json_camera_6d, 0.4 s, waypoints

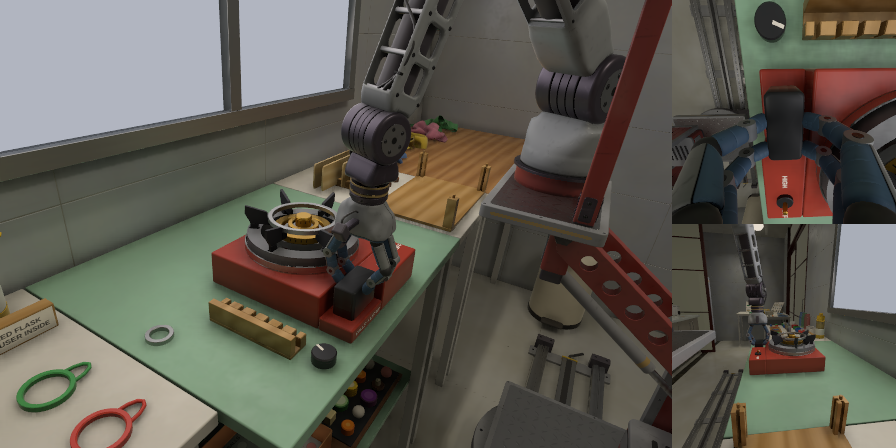R 39 91 748, -7 88 47, -86 -29 42, 33, tips 19 -24 145, 18 26 145, -18 26 146, -18 -24 145. Base. Camera 486, 6 -90 -43
{"arm": {"position": [0.039, 0.091, 0.748], "rotation": [-0.505, 0.372, -0.778, -0.860, -0.291, 0.419], "gripper": 0.033, "thumb": [0.019, -0.024, 0.145], "index": [0.018, 0.026, 0.145], "middle": [-0.018, 0.026, 0.146], "ring": [-0.018, -0.024, 0.145]}, "base": [0.000, 0.000, 0.000]}

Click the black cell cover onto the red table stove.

{"arm": {"position": [0.039, 0.097, 0.750], "rotation": [-0.505, 0.372, -0.779, -0.860, -0.292, 0.419], "gripper": 0.018, "thumb": [0.019, 0.020, 0.116], "index": [0.018, -0.034, 0.095], "middle": [-0.018, -0.034, 0.096], "ring": [-0.018, 0.034, 0.099]}, "base": [0.000, 0.000, 0.000]}
